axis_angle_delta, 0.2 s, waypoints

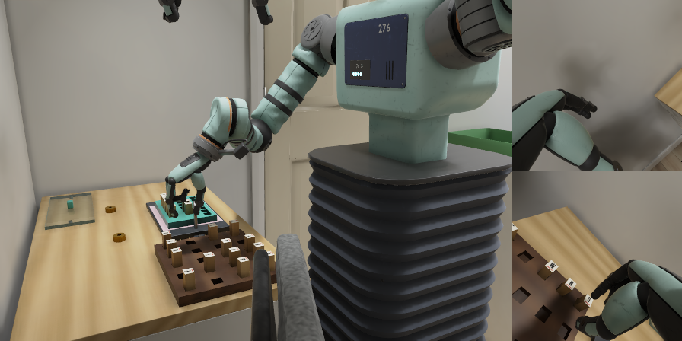R 469 -62 76, 0 -1 -100, 100 -4 0, 16, tips 12 19 104, 12 60 105, 5 36 63. L 498 267 401, 0 0 -100, -100 0 0, 81, tips 13 10 103, 18 -89 104, 3 -90 105. Base. Camera 638 671 350, -39 -89 -25, -92 40 -1

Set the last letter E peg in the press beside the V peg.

right position: 1.1 4.8 0.0; rotation: 0.80 -0.55 0.23 0.4; gripper: 1.7; thumb: 0.0 0.0 0.0; index: 0.0 0.0 0.1; middle: 0.0 0.0 0.0
left position: 0.0 0.0 0.0
base: 0.0 0.0 0.0
